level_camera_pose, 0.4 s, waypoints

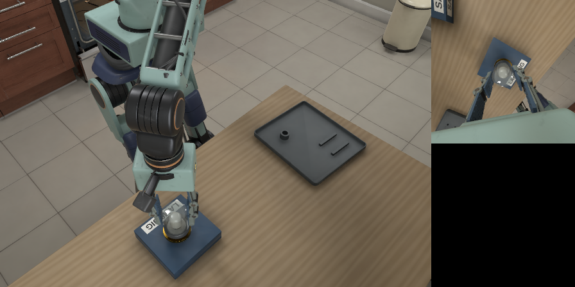R -84 631 372, 0 100 0, -100 0 4, 51. Base. Camera 729, 0 75 66, 100 1 0
R479658343500600500400500504051 B500500500

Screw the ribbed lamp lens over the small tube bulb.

R479658343500600500400500503066
